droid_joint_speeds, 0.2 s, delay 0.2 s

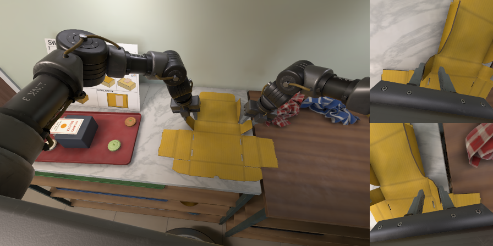R joints 83 21 -105 70 -57 2 -44, 631 -162 60, 12 21 -97, 8 -98 -21, 36. L joints 85 13 -112 75 -53 -2 -21, 611 83 60, 16 -19 -97, 8 -97 21, 36. Torso joints 822. Base. Head 11 53. Camera 122 14 670, 59 11 -80, 19 -98 0

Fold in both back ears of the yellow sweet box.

[-0.15, -0.09, 0.12, -0.10, 0.19, 0.07, 0.00, 0.67, -0.16, -0.10, 0.11, -0.18, 0.23, 0.04, -0.07, 0.67, 0.000, 0.000, 0.000, 0.00, 0.00, 0.00]
